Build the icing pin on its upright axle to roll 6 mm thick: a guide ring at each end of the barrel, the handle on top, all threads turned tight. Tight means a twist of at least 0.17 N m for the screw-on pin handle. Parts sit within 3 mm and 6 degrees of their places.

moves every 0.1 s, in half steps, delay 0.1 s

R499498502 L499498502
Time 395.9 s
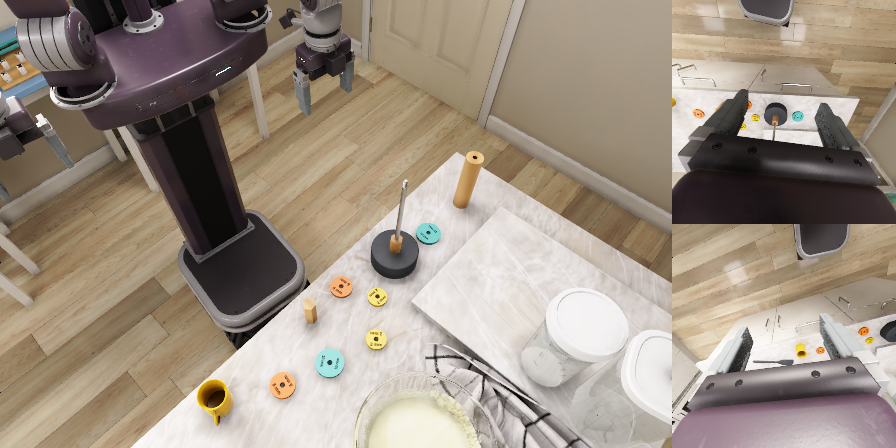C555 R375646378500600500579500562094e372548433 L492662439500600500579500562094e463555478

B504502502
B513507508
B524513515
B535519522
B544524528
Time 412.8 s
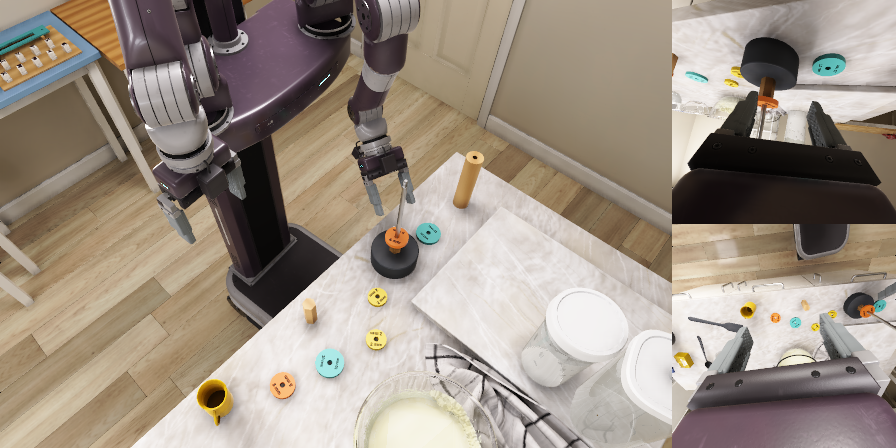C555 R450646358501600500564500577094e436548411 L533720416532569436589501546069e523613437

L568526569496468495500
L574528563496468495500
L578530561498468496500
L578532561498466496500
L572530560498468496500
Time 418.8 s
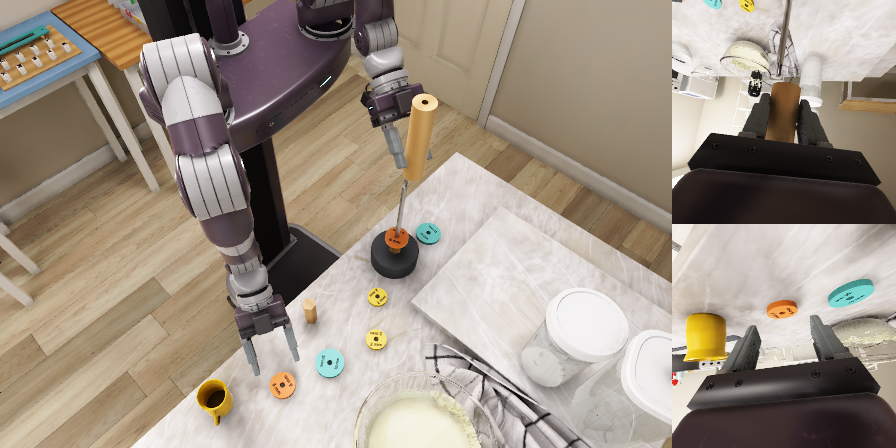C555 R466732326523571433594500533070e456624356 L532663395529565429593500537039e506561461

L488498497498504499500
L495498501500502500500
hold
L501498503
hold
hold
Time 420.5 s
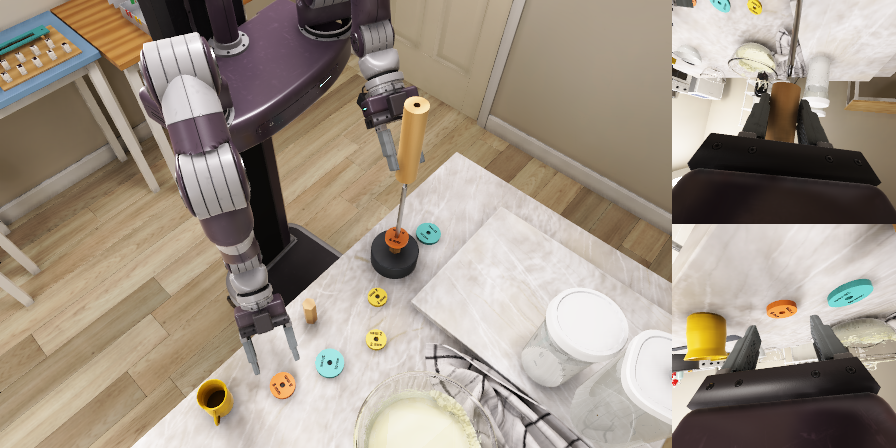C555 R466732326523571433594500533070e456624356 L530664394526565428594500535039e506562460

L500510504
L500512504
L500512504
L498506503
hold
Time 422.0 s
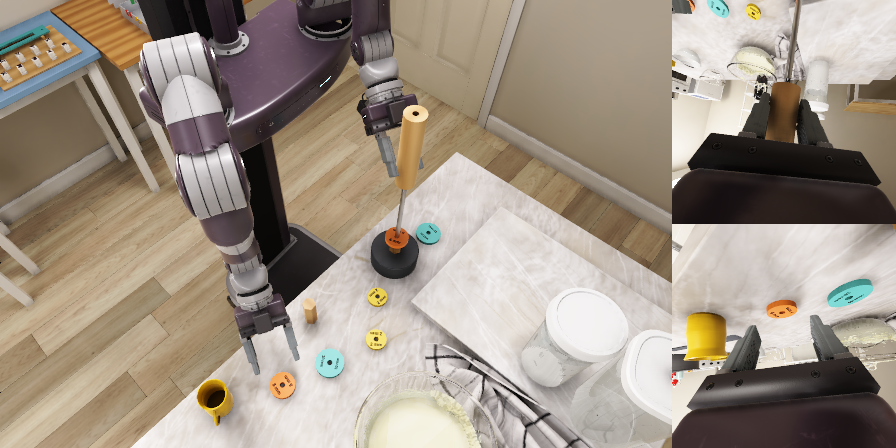C555 R466732326523571433594500533070e456624356 L530668394526565428594500535039e507565457

L499530502
L499548502
L501570503
L501586503
L498594503
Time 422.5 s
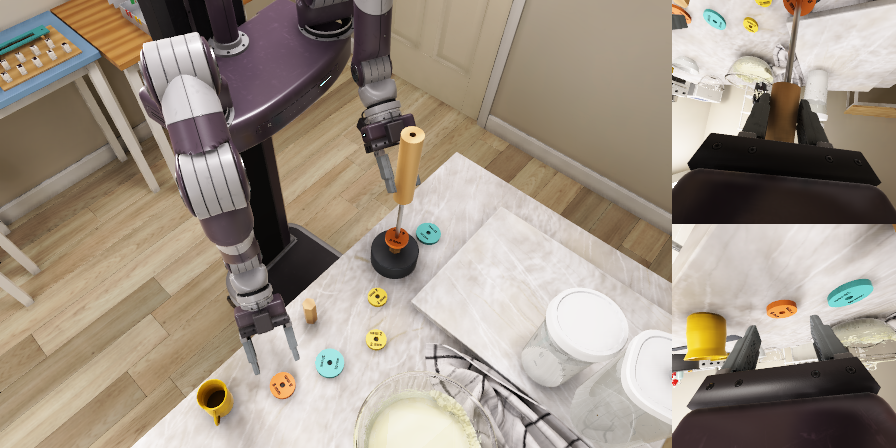C555 R466732326523571433594500533070e456624356 L530684394526565428594500535039e511578444

L498596503
L500594504
L499588506
L499574506
L500554504
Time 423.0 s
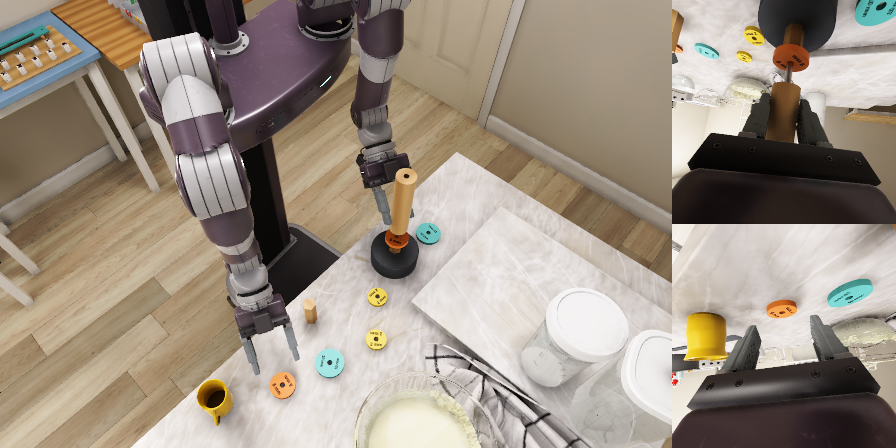C555 R466732326523571433594500533070e456623356 L530710394526564428594500535039e516603432

L500532504
L500514504
L498504503
hold
hold
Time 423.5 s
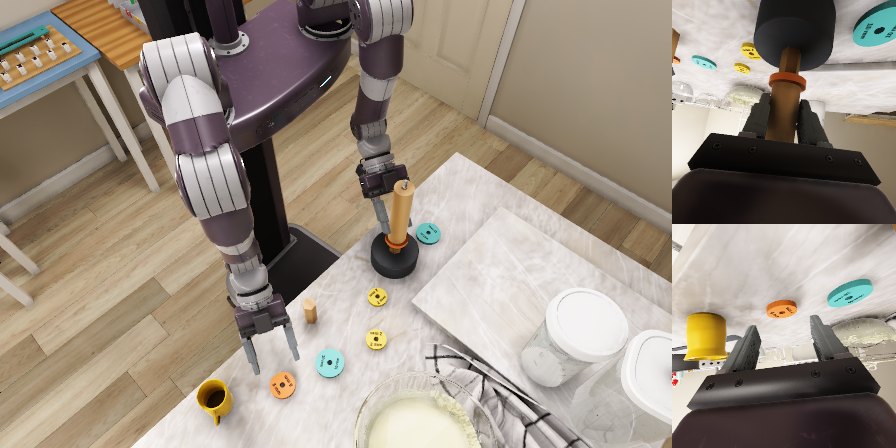C555 R466732326523571433594500533070e456624356 L529715394526565428594500535039e516608431

L501498503
L501498503500500500531
hold
hold
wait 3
R502502492 L497496512
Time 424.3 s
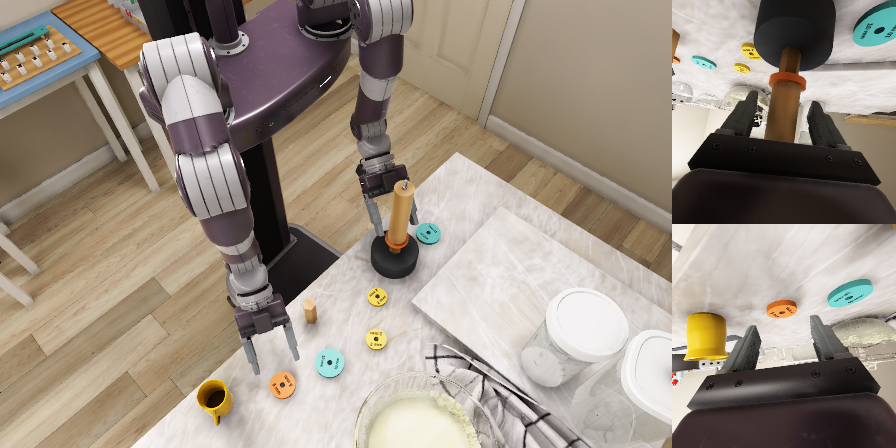C555 R466732326523571433594500533070e456624356 L530715394526565428594500535070e516608431

R506508483 L492492525
R509516470 L486486538
R509522461500502500500 L483482544
R507526469 L485486540
R506524483 L491490527
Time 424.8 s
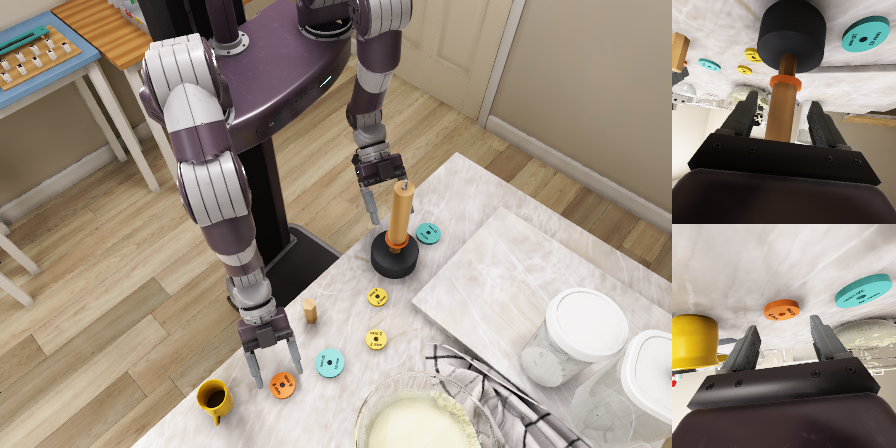C555 R468736318523571433595500532070e456628354 L526712402526565428594500535070e515606433

R504518493 L495496516
R501510498 L499498506
hold
hold
R501498503
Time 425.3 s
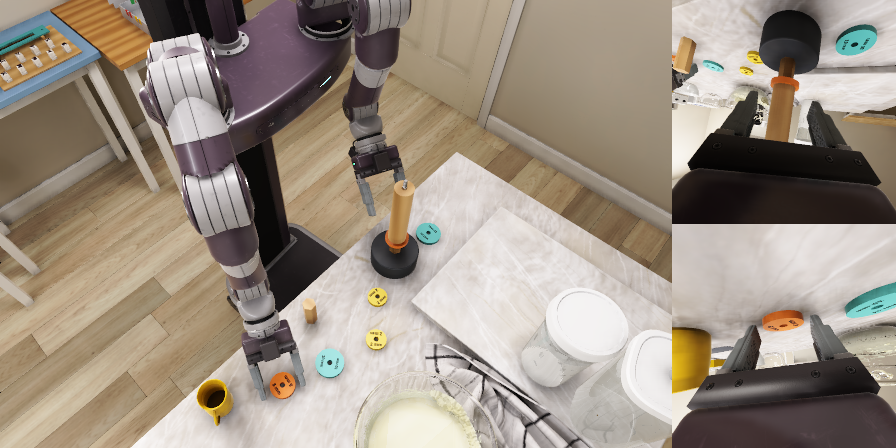C555 R469741316523571433595500532070e456632354 L526711405526565428594500535070e515606433

hold
R501498503500500500460
R499498502500500500460
R499496502500500500460
R498496503500500500490
R500496504500500500490 L501498505
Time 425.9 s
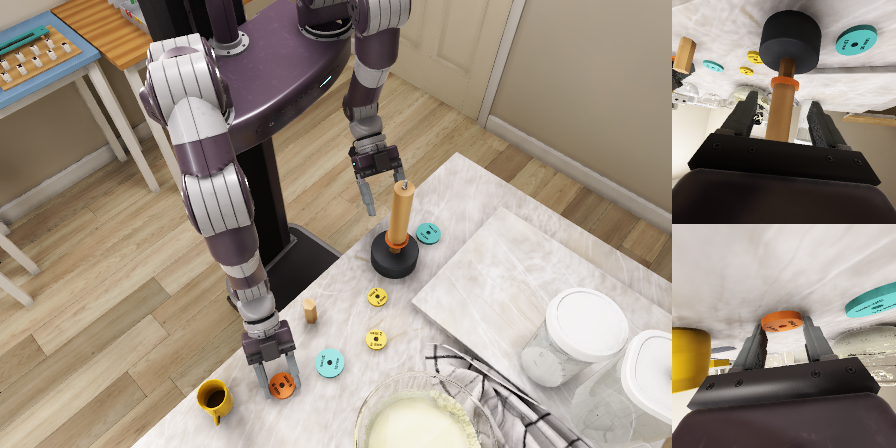C555 R469741316523571433595500532051e456631354 L526711405526565428594500535070e515606433

R501488503498500499490 L508496514500498500500
R502474504 L515496525500492500500
R509456508500496500500 L531492542500486500500e518492527
R522438511500494500500 L551488552502480501500
R540432522500488500500 L570484542503474502500
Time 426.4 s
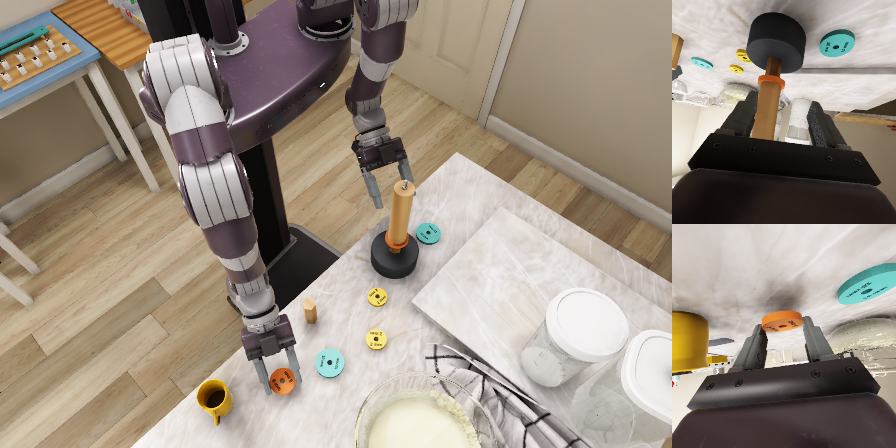C555 R471732317524571434594500535051e457622355 L533709413533565432590500544070e521604439

R556432534500482500500 L585482530503472502500
R564434541500480500500 L593480524502472501500
R566434545500478500500 L596478523502472501500
R564432548498478499500 L596478527503472502500
R562432552499478497500 L591480534503472502500
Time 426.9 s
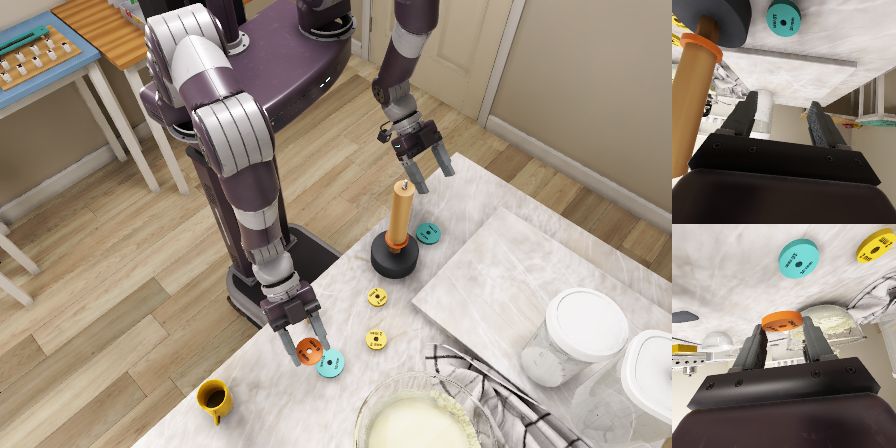C555 R488713328536571439586500551051e467604364 L558705420548568444576501565070e534596449

R561432553501478498500 L591480539503474502500
R557432556500478500500 L589480542503474502500
R555434556500478500500 L583480545502474501500
R554434558500478500500 L574482544502478501500
R550432561501478498500 L554486535502484501500
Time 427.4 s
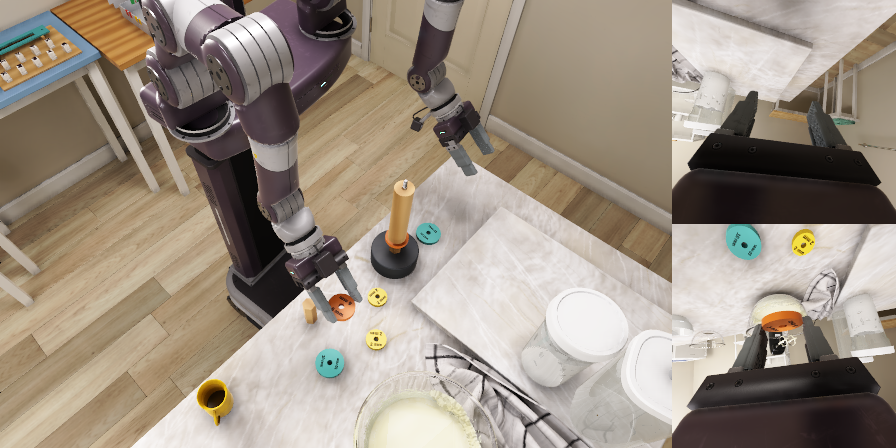C555 R502697342546571447575500566051e471590375 L579700430557570457560501580070e541591458

R546432563501478498500 L531490521502490501500
R544432566500476500500 L513494510503494499500
R541432567500476500500 L502496504
R540430569501476498500
R538432572501476498500
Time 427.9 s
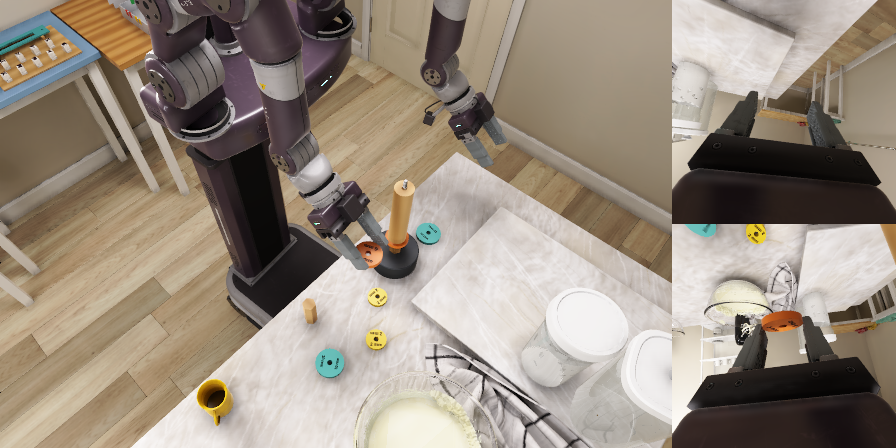C555 R515676362557571459558500581051e468569396 L586699434559571462555500584070e543589462

R542438574500476500500e478454552
R545448576500474500500e481462547
R546464579501472498500e489476538
R544476578501474498500e498488531
R535486573503476499500e503494525
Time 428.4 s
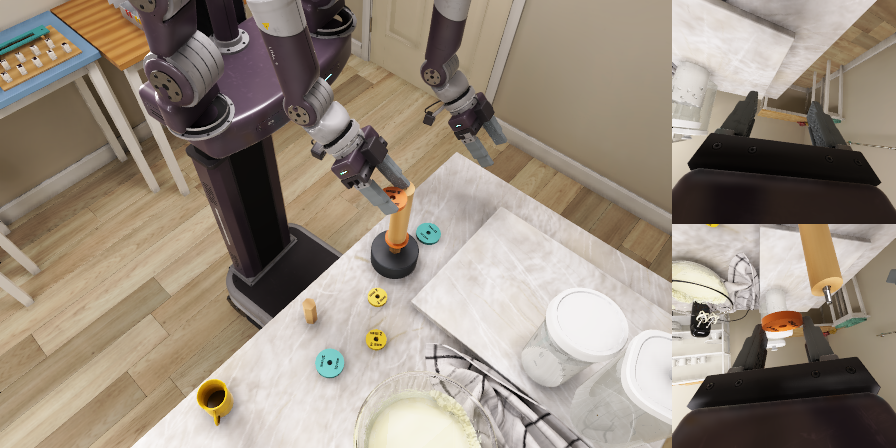C555 R526665381565571471540500592051e464561407 L586699434559571462554500584070e544589461

R527494563503478499500e506498520
R517498545500484500500e506500513
R508498528500492500500e504500509
R502498515501496498500e502500504
Re502500501
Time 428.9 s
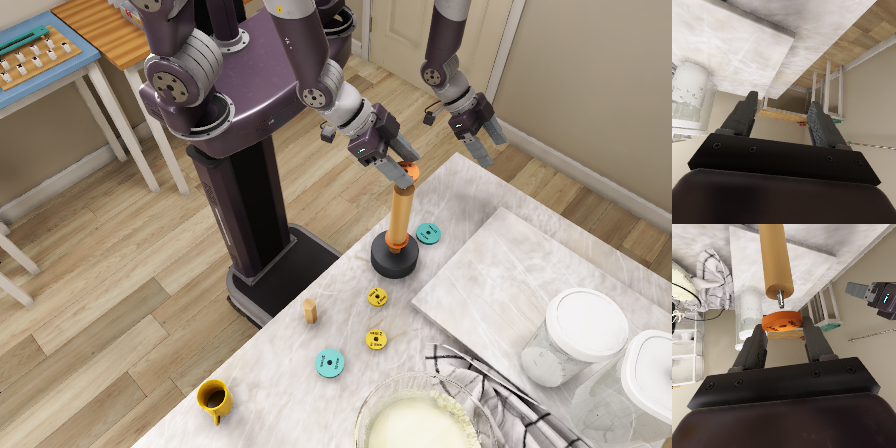C555 R532664393568571481527500596051e465561412 L586699434559571462555500584070e544589461

hold
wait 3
R496500500 L496498500
hold
hold
L498498499
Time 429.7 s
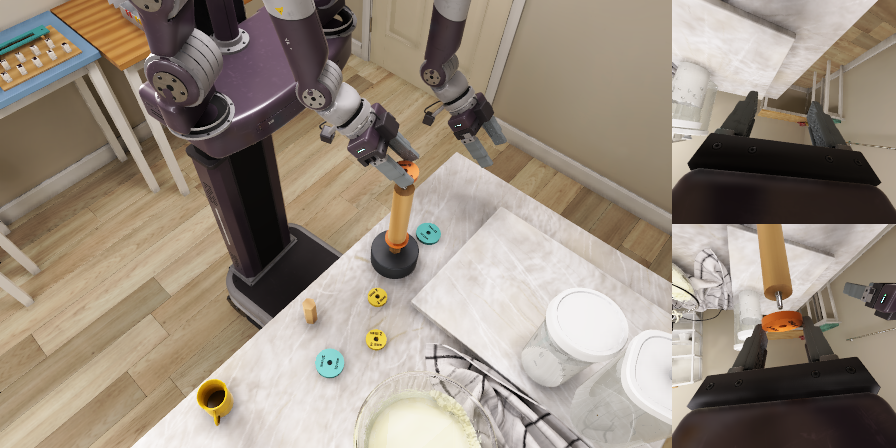C555 R531664393568571481527500596051e465561412 L586699434559571462555500584070e543589461

hold
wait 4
R500504500
R503512499
R503512499
R500508500
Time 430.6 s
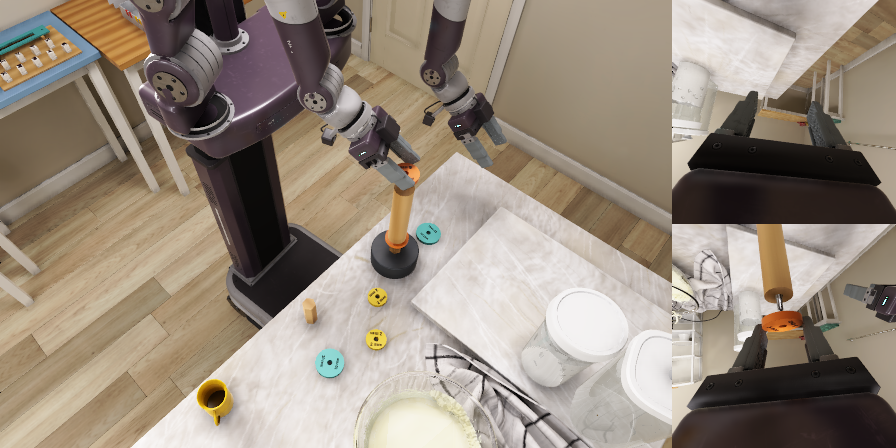C555 R532666393568571481527500596051e468562411 L586699433559571462555500584070e543589461

R500506500
R499506502
R497510501
R497516501
R497520501
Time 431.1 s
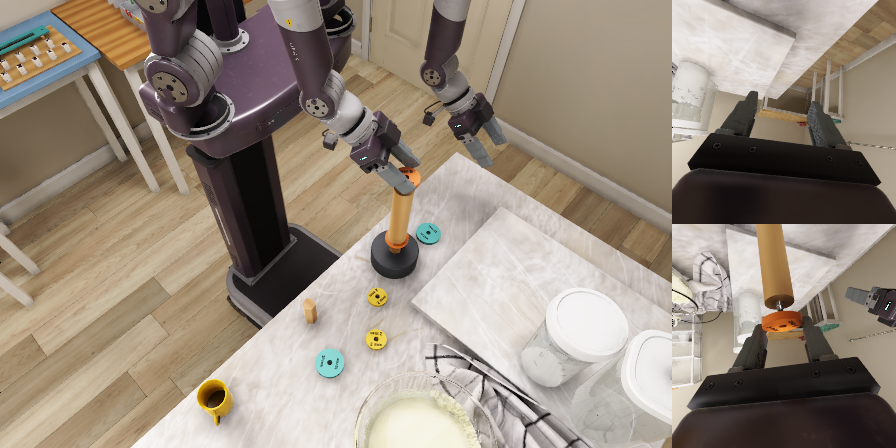C555 R533670393568571481527500596051e471565410 L586699433559571462555500584070e543589461

R496520502
R496518502
R497514501
hold
hold
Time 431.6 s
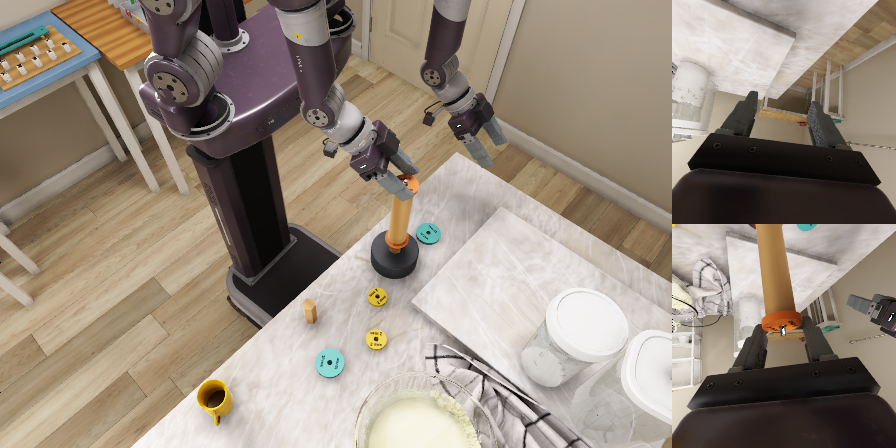C555 R533674393568571481527500596051e474568409 L586699433559571462555500584070e543589461

hold
R497498501500500500520
hold
hold
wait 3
R488486504
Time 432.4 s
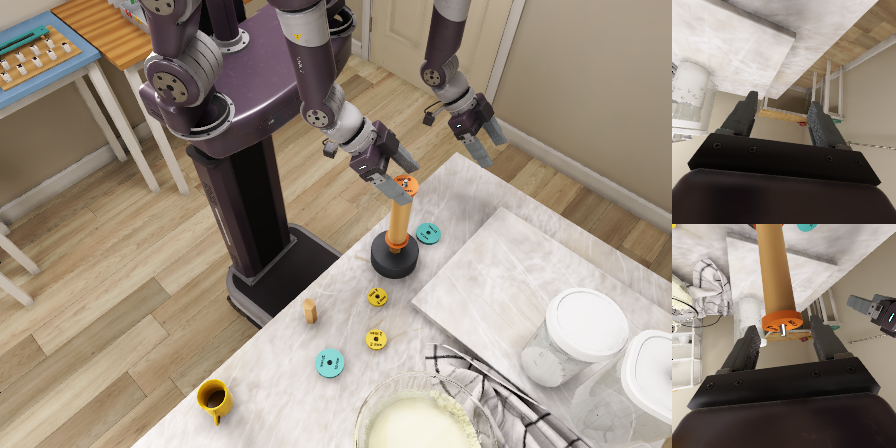C555 R532674393568571481527500596071e474568409 L586699433559571462555500584070e543589461

R474474508499500502485
R451468508501502505500
R429470509504504509500
R420492501504508516500
R420520489507512523500
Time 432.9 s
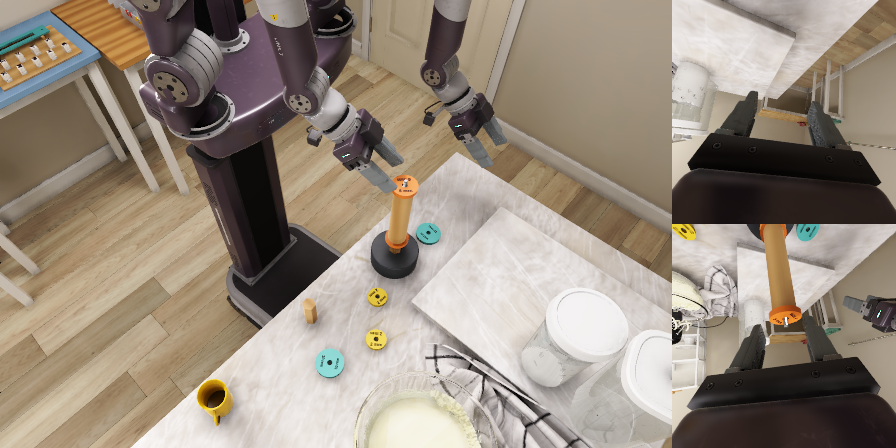C555 R520668395564574481529500596056e462560412 L586699433559571462555500584070e543589461

R435546468510518527500
R453562450510522527500
R462570440511524525500
R463572438511524525500
R459570440512526523500
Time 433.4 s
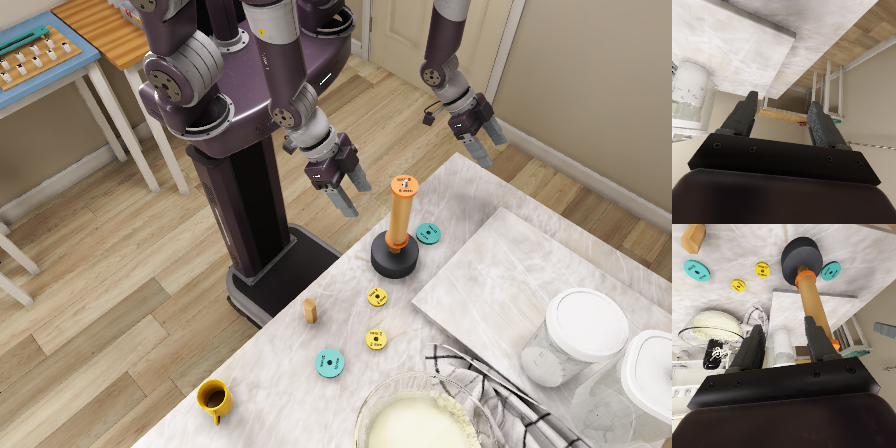C555 R506683383541589480546499589056e469566401 L586699433559571462555500584070e543589461

R456570441513526522500
R455570443514526523500
R453568446514526523500
R449568448515526521500
R448570450516526519500
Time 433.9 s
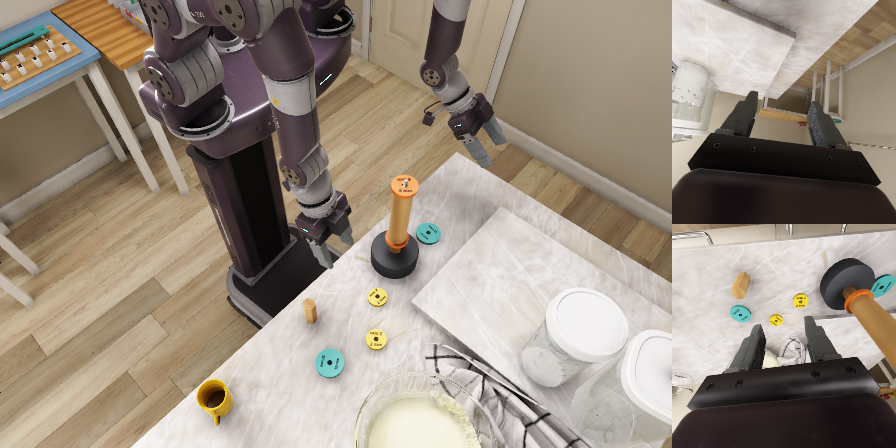C555 R495702368517598486565499576056e475580382 L586699433559571462555500584070e543589461

R446568454518524520500
R448560459517522518500
R460544469512518512500
R474528482508512507500
R485512493
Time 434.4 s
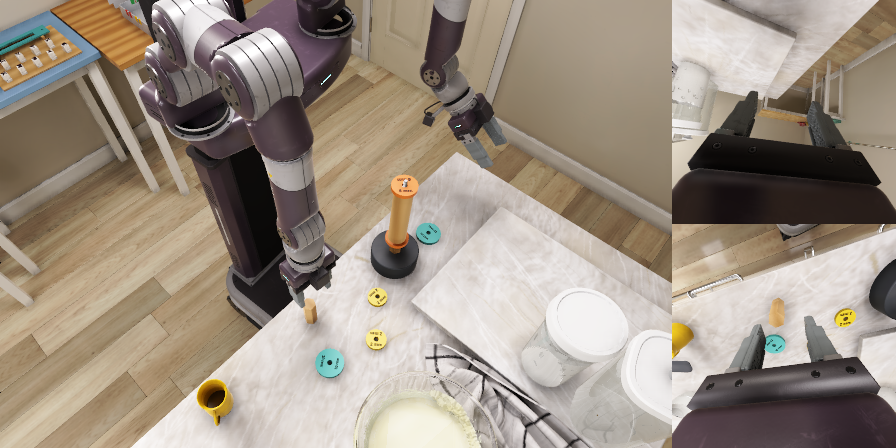C555 R483718357501600499579500562056e474594368 L586699433559571462555500584070e543589461

R494502499502502501500
hold
hold
hold
hold
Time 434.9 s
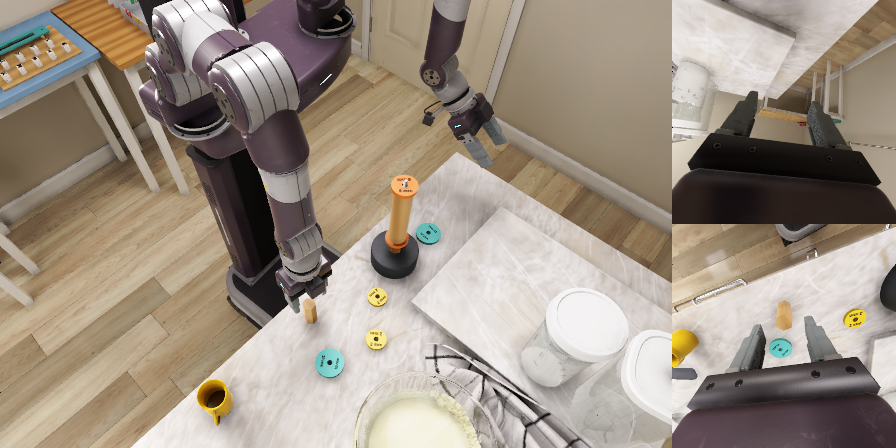C555 R482719356500600500580500560056e473594367 L586699433559571462555500584070e543589461

hold
R499500502500506500500
R499504502500512500500
R500508500498520499500
R500512500498528499500
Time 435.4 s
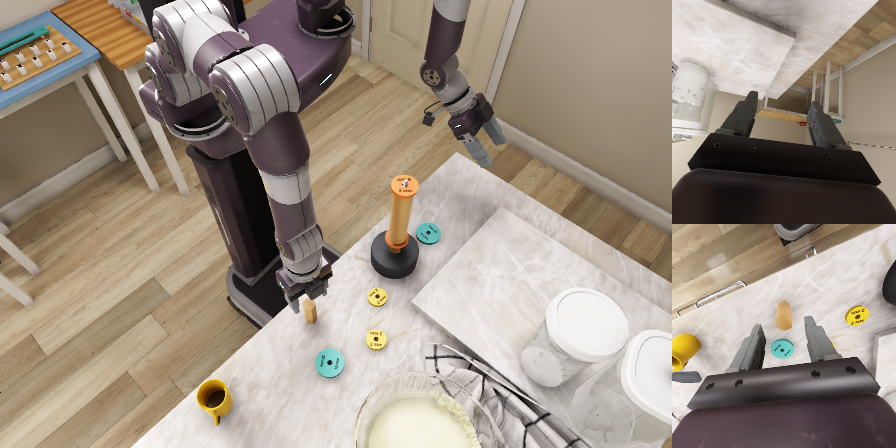C555 R482720356500600500585500553056e474595367 L586699433559571462555500584070e543589461

R499520502500528500500
R497526501500524500500
R497534501500514500500
R499538502500506500500
R499530502
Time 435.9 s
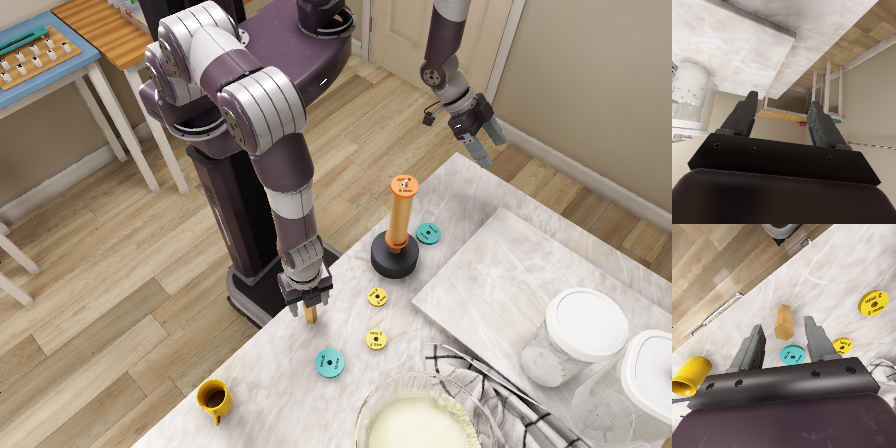C555 R482729356500600500593500537056e475603364 L586699433559571462555500584070e543589461

R499520502
hold
hold
R499498502
hold
R499498502500500500466
